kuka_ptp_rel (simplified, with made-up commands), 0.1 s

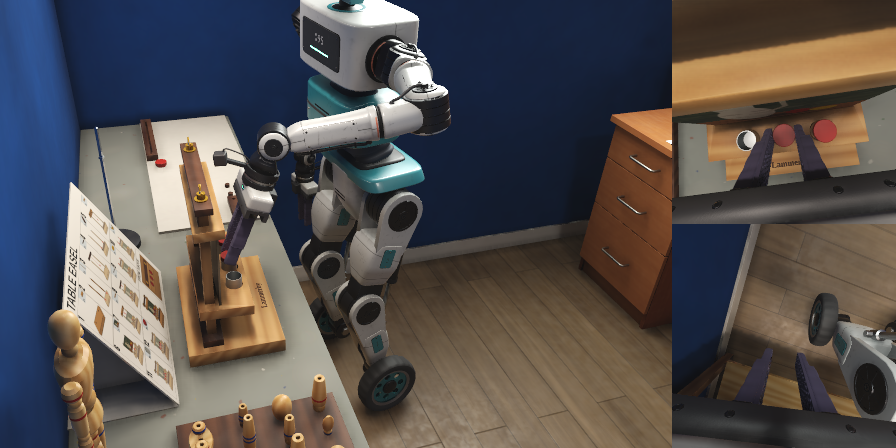R joints -40 26 -16 76 -163 31 14, 19 -341 467, 0 0 -100, 0 100 0, 36. L joints 104 67 -114 91 -90 58 -168, 559 406 956, 37 -7 -93, -21 -98 -1, 32. Torso joints 396. Base. Camera 906 1457 1728, -42 -73 -54, -88 48 3

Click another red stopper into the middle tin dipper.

R: PTP_REL {A1 0.04, A2 0.01, A3 -0.04, A4 -0.11, A5 0.08, A6 -0.12, A7 -0.05}
L: PTP_REL {A1 0.40, A2 0.21, A3 0.22, A4 0.42, A5 -0.14, A6 0.41, A7 0.23}
L: GRIP(0.0)
